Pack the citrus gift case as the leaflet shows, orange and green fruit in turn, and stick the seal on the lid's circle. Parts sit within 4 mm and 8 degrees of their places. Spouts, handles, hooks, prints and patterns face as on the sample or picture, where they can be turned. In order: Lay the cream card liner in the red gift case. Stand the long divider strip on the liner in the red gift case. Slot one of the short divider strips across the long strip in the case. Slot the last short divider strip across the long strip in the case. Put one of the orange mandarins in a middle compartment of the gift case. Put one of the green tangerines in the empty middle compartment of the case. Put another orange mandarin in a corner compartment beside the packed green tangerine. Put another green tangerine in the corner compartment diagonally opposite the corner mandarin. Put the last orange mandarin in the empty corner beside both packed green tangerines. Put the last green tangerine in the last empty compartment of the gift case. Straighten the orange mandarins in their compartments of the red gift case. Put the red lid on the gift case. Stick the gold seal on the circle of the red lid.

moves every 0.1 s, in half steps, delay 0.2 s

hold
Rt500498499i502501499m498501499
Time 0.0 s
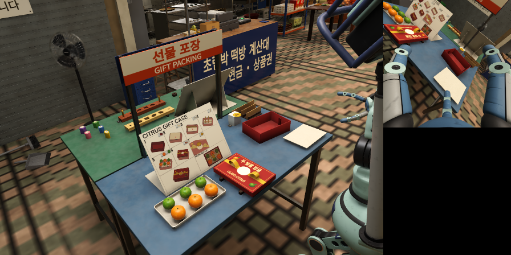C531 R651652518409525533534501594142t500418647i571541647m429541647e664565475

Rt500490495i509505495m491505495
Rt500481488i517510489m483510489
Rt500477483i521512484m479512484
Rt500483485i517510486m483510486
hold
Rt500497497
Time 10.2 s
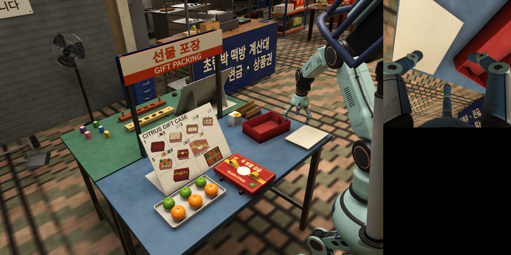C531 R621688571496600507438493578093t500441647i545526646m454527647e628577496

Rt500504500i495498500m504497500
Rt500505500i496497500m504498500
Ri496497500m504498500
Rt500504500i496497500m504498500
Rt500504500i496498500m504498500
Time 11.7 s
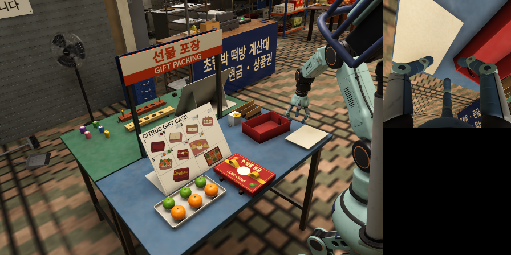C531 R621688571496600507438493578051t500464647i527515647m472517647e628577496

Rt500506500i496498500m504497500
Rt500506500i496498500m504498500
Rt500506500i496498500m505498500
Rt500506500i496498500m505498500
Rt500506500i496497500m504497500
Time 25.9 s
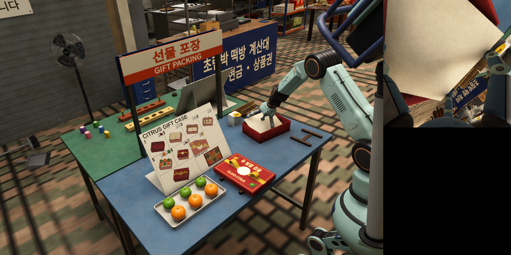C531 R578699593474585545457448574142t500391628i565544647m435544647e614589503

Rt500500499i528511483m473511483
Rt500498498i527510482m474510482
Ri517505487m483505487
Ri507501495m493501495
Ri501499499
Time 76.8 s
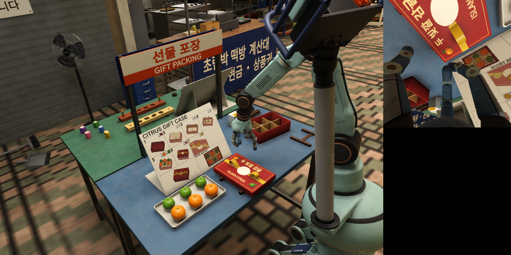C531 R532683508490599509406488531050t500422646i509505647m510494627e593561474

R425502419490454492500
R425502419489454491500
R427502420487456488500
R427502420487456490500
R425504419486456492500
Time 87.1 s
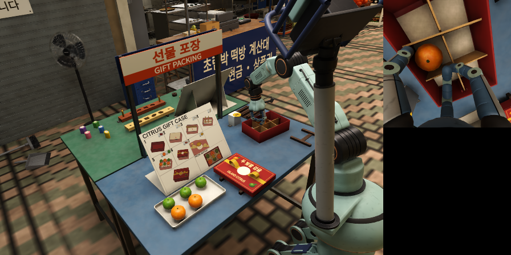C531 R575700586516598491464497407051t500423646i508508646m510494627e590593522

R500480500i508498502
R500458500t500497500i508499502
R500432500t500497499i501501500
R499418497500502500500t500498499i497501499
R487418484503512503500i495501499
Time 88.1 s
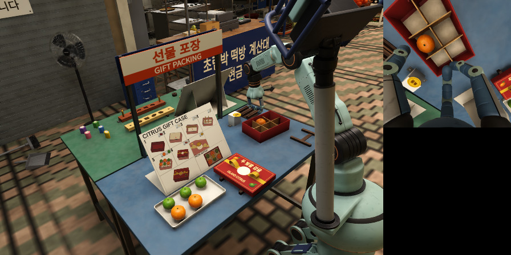C531 R564677573507600498438503422056t500417644i512506647m510494627e592577506

R440506430513548516500
R441506428510550517500
R440506430508550518500
R440504430505550519500
R438504429503550519500
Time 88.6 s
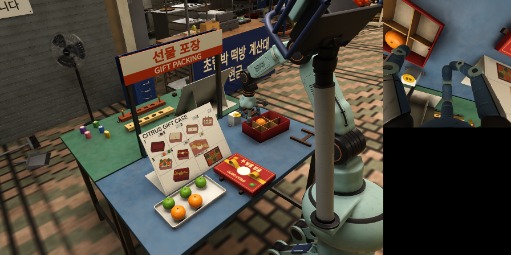C531 R549678556495600508411499454056t500417644i512506647m510494627e592568491

R436506428499550517500
R437506427498550516500
R437506427495550517500
R435506426491550516500
R435506426489550515500
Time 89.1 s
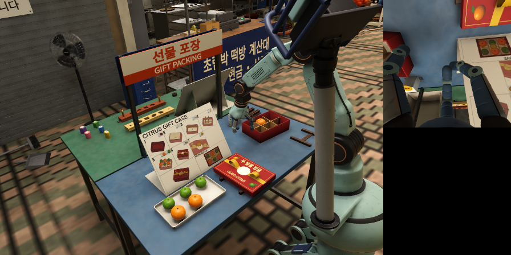C531 R530680534484598514402483504056t500417644i512506647m510494627e592564482

R435506426487550512500
R435506428485550511500
R435506428484550508500
R435506428481550505500
R435506428479550504500
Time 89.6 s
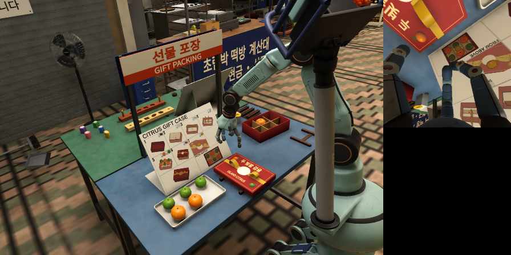C531 R514681516481598511414478547056t500417644i512506647m510494627e586565479

R436506430479548504500
R436506428480550502500
R436508428478550500500
R438510429479546498500
R442516435481542499500
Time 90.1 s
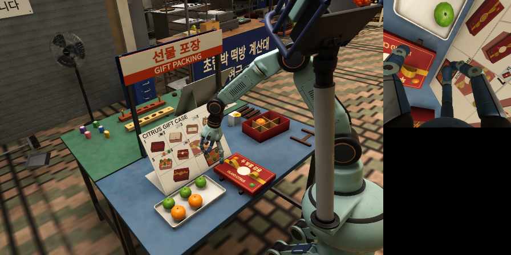C531 R495683494483599500450491586056t500417644i512506647m510494627e575570476

R459532453487532501500
R475546472491520501500
R488544487496510500500
R495532496
R500516500
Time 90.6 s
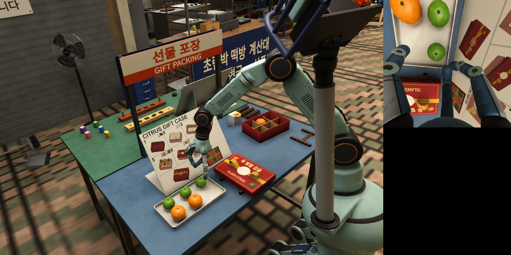C531 R487692484484599495470500595056t500417644i512506647m510494627e564577475

hold
hold
hold
Rt500505502i496499500
Rt500506502
hold
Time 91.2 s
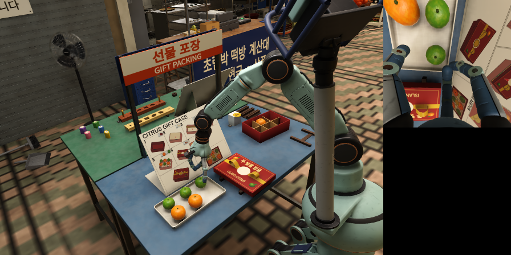C531 R487694484483598495470500595053t500419645i511506647m510494627e563578476

Rt500504501
Rt500504501
Rt500505501
Rt500506501
Rt500506500
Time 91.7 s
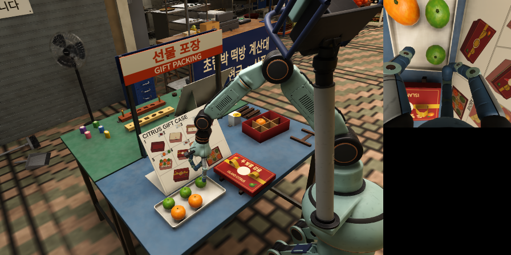C531 R487694484483598495470500595047t500427647i508505647m510494627e563578476

Rt500505500
Rt500505500
hold
hold
R502512501
R504524502
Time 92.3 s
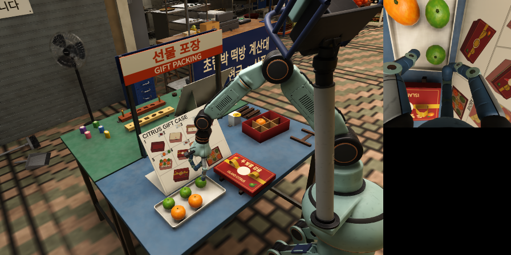C531 R487694484483598495470500595041t500434647i508505647m510494627e563578476

R502532501
R503534499
R503534499
R501528498
R502520494
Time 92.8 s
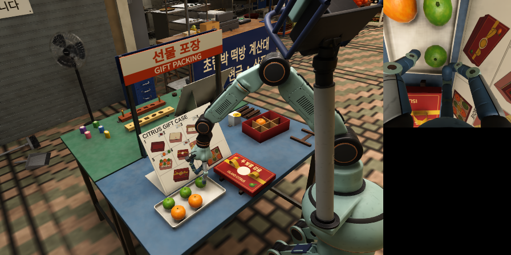C531 R488701484483598495470500595041t500435647i508505647m510494627e560581477

R504512491
Ri500499500
hold
R500500500
hold
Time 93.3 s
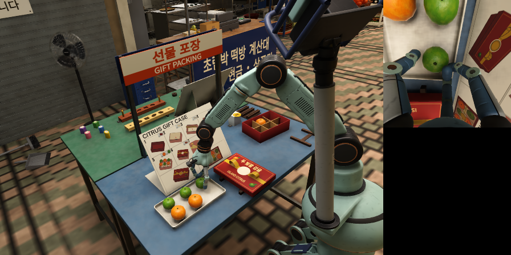C531 R488705483483598495470500595041t500435647i508505647m510494627e559582477

Rt500511501
Rt500513501
Rt500512501
Rt500513500
Rt500513500i501496499
Rt500513500i501494499
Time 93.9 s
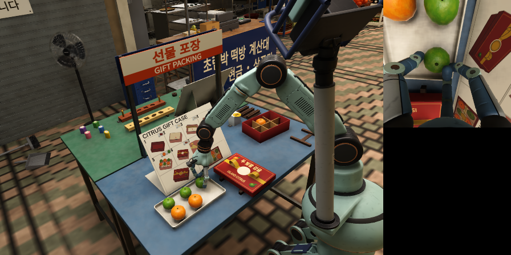C531 R488705483483598495470500595036t500445648i509508648m510494627e559582477

Rt500513499i500493498m500499500
Rt500513499i498492497m500498500
Rt500513499i496491497m500497500
hold
hold
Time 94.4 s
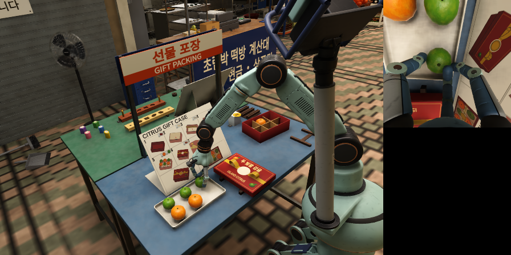C531 R488705483483598495470500595035t500448648i510509648m511495627e559582477

R500482500
R500458500
R504430502
R508412508500502500500
R532422528503508499500
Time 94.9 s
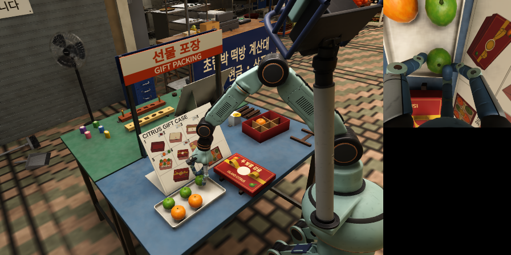C531 R488696483483598495470499595035t500449648i509509648m512494626e563578476

R559446552506514500500
R574470567506516500500
R580486574508518501500
R582496575508518501500
R584498575508518501500
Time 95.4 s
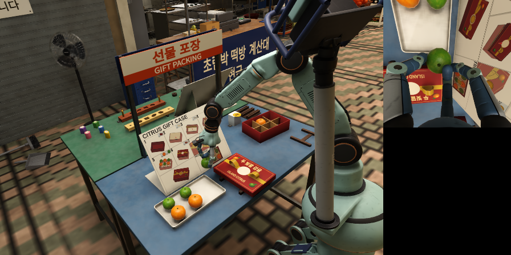C531 R501683495482598501480495598035t500449648i509509648m512494626e579568476

R582498575508518501500
R582498575508518501500
R582498575506518500500
R582498575504518500500
R582498575504518502500
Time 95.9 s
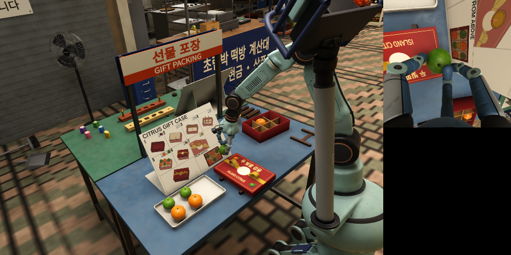C531 R526683518481597511499488599035t500449648i509509648m512494626e592563477

R582498575504518502500
R583498577502518501500
R581498577500518500500
R583498577498518499500
R584500575498518499500
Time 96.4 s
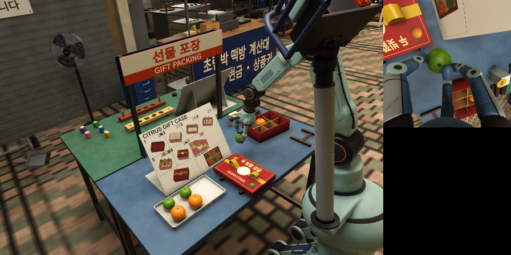C531 R548682539481597516516487598035t500449648i509509648m512494626e599562480

R582500575498518499500
R583498577496518498500
R581498577494516500500
R584498575494518500500
R582498575496518498500
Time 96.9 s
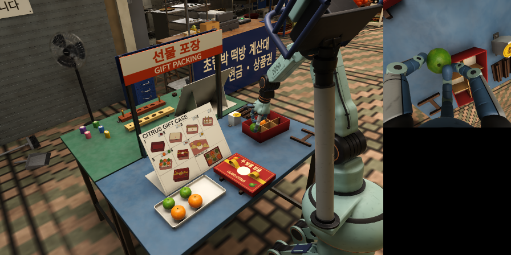C531 R569682558483597515530491595035t500449648i509509648m512494626e602564489

R580500574496516498500
R569510563496514498500
R554522548496512498500
R530528527
R513526512
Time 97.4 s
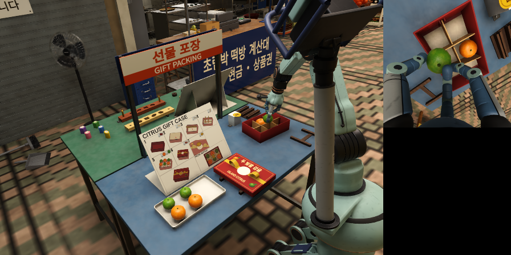C531 R590684578485598512545496589035t500449648i509509648m512494626e606570502

R503516503501502498500
hold
R498500499
hold
hold
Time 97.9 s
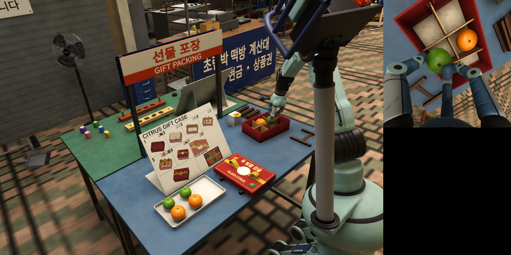C531 R592688580486598512546495589035t500449648i509509648m512494626e606572505

R501512507499498502500
R503524514497496501500
R502534516497496501500
R501538513499496502500
R501538509
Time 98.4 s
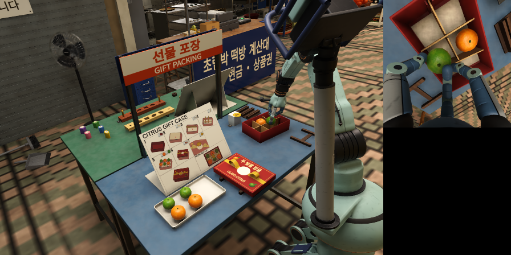C531 R592691581486598511544497590035t500449648i509509648m512494626e606575509

R501534503
R500530500
R500524500
hold
hold
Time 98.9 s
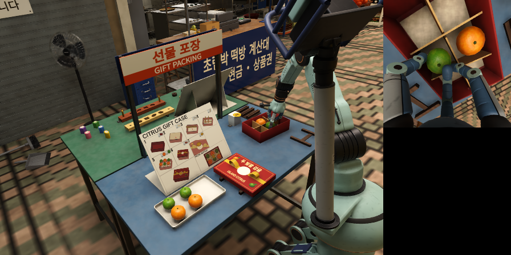C531 R592701583485598510543497590035t500449648i509509648m512494626e605579514

R498500499
hold
R500500500
hold
Rt500490499i505498500m497501501
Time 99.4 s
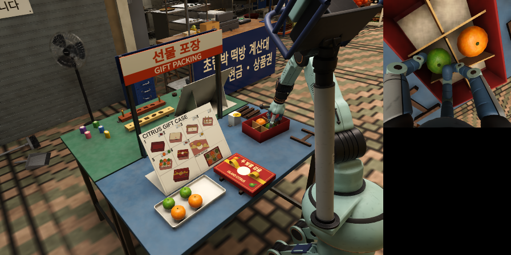C531 R592702583485598511543497590035t500449648i509509648m512494626e605580514

Rt500489499m496501502
Rt500488499m496501502
Rt500496499m499500500
Rt500503500m501500499
Rt500509500m502500499
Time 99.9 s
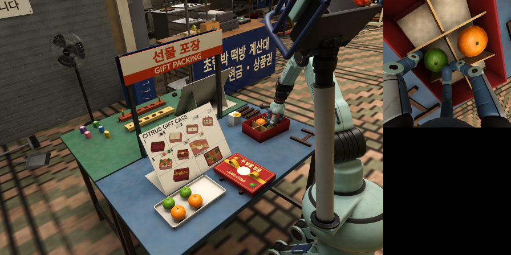C531 R592701583485598511543497590042t500438647i513507648m508494628e605580514

Rt500512501i502500500
Rt500504501
Rt500498500
Rt500494500
Rt500496500i501500500
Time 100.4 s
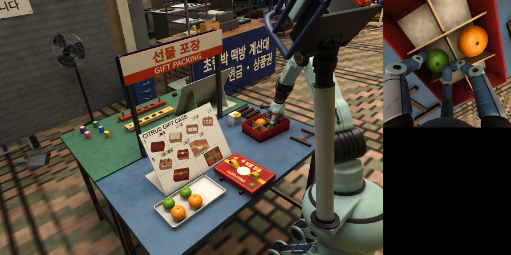C531 R592701583485598511543497590038t500446648i514507647m510494627e605580514

Rt500499500i502499500
Ri503499500
R500488500
R500468500i503499500
R500444500t500503499
R500422500t500504499
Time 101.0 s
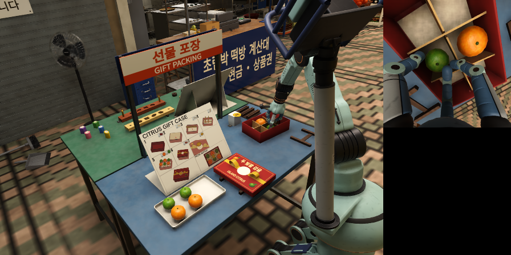C531 R592700583485598511543497590041t500443648i517506647m510494627e606578513

R492416488500498500500t500505499
R474422470500496500500
R454446449500494500500
R438476431503492499500t500501500
R431498422504492502500
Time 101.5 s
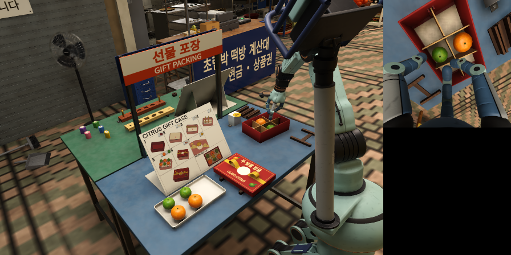C531 R588680579484598511541496591038t500448647i518505647m510494627e605568499

R428502418504492502500
R430504419502490501500
R428504418502490501500
R428504418503492503500
R428504418503492503500
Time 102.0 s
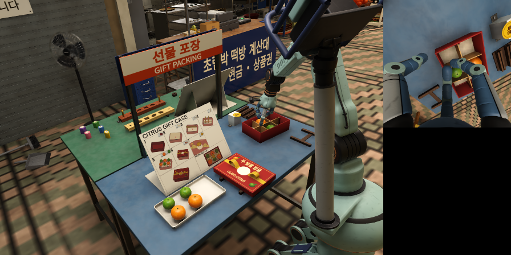C531 R568679555483598513533493594038t500449647i518505647m510494627e602562484

R428504418502490501500
R428504418502490501500
R430504419501490503500
R428502418499490502500
R428504418498492499500
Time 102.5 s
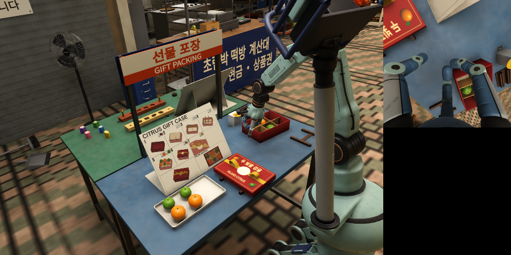C531 R548680532481597515525490596038t500449647i518505647m510494627e601560475

R427504420498492499500
R428504418497490501500
R430504419497490501500
R428504418497490501500
R428504418496490498500
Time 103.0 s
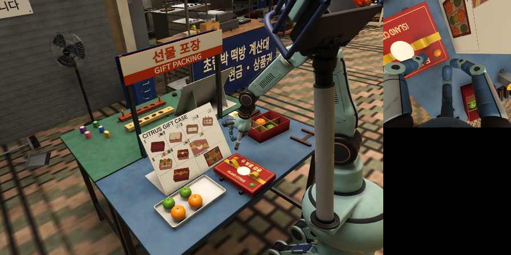C531 R531681512481597513517490598038t500449647i518505647m510494627e596560473

R426504418496490498500
R429504421494492500500
R428504418494490500500
R428506418494490500500
R429506421494490500500
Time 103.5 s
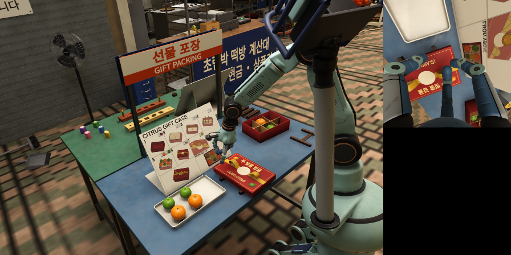C531 R509682487482598508508493599038t500449647i518505647m510494627e585564471

R429504421494490500500
R431506422494490500500
R430510419494490500500
R441522433496492500500
R459540453496494500500
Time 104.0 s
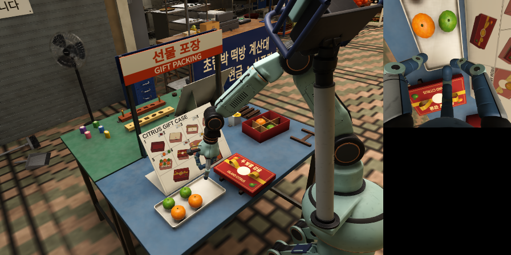C531 R490684465483598502498498600038t500449647i518505647m510494627e570571466

R475546472
R490538487
R497524497
hold
R499502502
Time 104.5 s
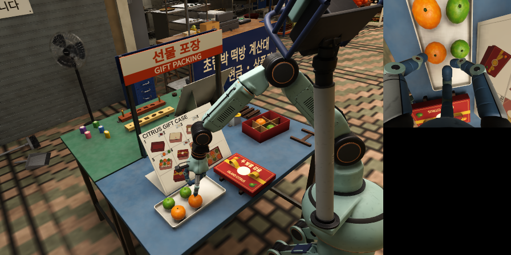C531 R483693457483599500496500600038t500449647i518505647m510494627e561577464

hold
hold
Rt500490499i495502500
hold
Ri495502500
Rt500496500i496499500
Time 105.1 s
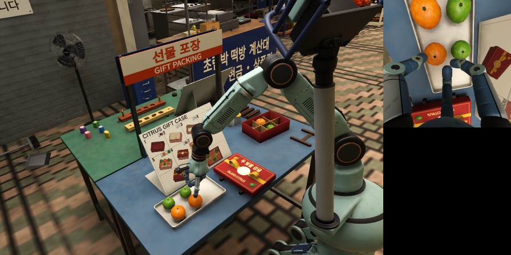C531 R483694457483598500496500600040t500444647i516506647m510494627e561577464

Rt500497500i496498499
Ri496498499
Rt500498500
Rt500498501
hold
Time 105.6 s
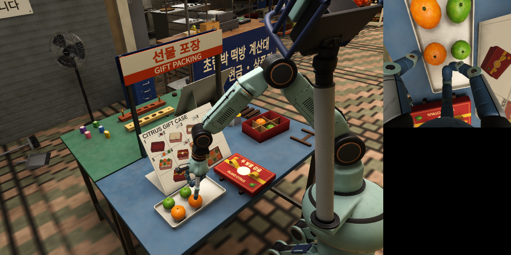C531 R483694457483598500496500600040t500437646i509505646m510494627e561577464

Rt500498500
Rt500497500
Rt500497500
Rt500497500
Rt500497500
Rt500497500
Rt500497500
Rt500497500
Rt500497500
Rt500497500
Rt500497500
Rt500497499
hold
Rt500499500
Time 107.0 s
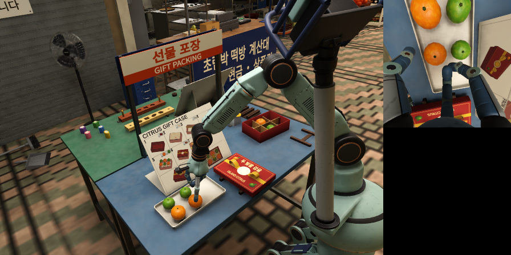C531 R483694457483598500496500600049t500423646i509505646m510494627e561577464

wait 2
R502512501
R502524501t500501500
R501532503
R501534503
R502532501
R502530496t500499500
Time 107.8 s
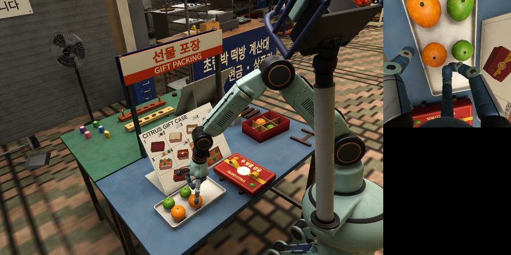C531 R483699458483598500496500600049t500424647i509505646m510494627e558580464

R501522492
R502512490
hold
Ri500499501
hold
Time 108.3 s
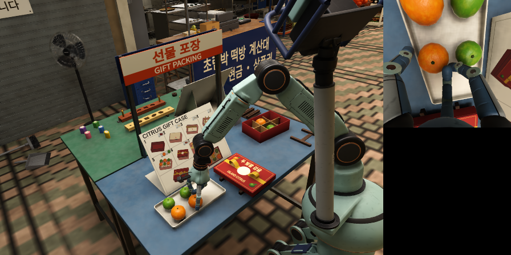C531 R484705456483598500496500600049t500423646i509505646m510494627e555582463

hold
Rt500511503
Ri499500499
Rt500512502i500500499
Rt500512502i501501499
Rt500513501
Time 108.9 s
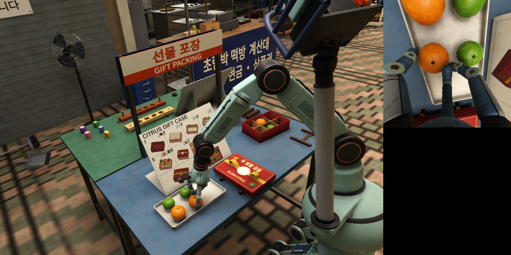C531 R484705456483598500496500600043t500433649i509506647m510494627e555582464

Rt500513501i501497499
Rt500513501i499493498
Rt500513501i497492498m500498501
Rt500514500i498492498m499497500
hold
hold
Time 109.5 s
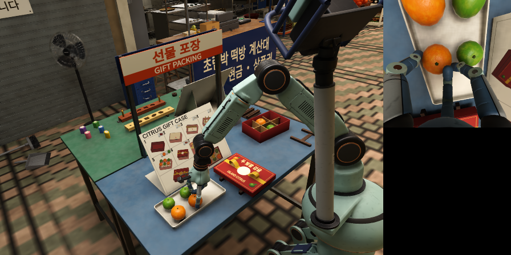C531 R484705456483598500496500600041t500441650i511510648m511495626e556582464

R500482500
R500460500
R500432500
R506414507
R526420532502504501500
R547442558504508502500
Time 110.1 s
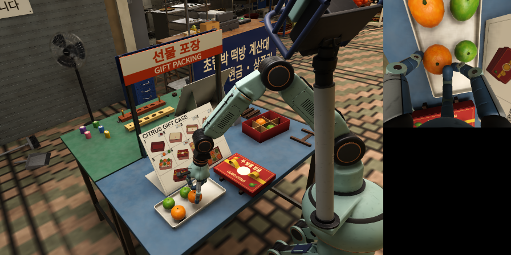C531 R484694457482598500496500600041t500441650i511510648m511495626e563575464

R560468575504510502500
R565488583504510502500
R568496586506510500500
R569498585506510500500
R568498582506510502500
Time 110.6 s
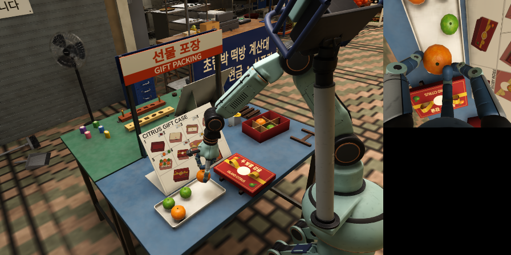C531 R498683475481598504503497600041t500441650i511510648m511495626e579566469

R569498585506510502500
R567498584504512502500
R567498584504512502500
R566496586504510500500
R568496586503510499500
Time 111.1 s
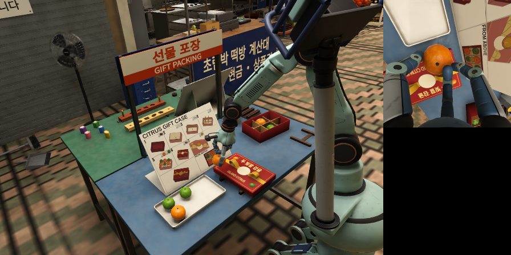C531 R517683498479597510514493599041t500441650i511510648m511495626e591562473

R569498585502510501500
R568498586502510501500
R570498587501510498500
R569498585501510498500
R569498585499510497500
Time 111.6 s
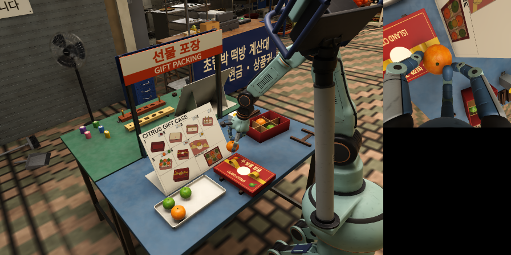C531 R536682521479597513523492597041t500441650i511510648m511495626e598561476

R568498586499510497500
R570500587499512497500
R569498585499512497500
R567498584497510497500
R566498586497510497500
